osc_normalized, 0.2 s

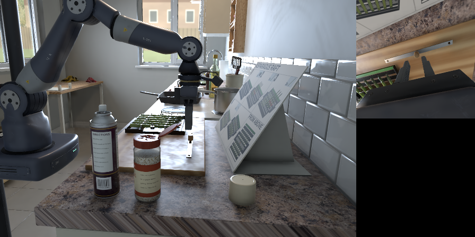R 611 -23 78, 0 0 -100, 1 -100 0, 34. Base. Camera 652 -812 285, -9 97 -23, 100 10 1

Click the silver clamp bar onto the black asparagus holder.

[0.041, -0.028, 0.001, 0.000, 0.000, 0.000, 0.39, 0.000, 0.000, 0.000]
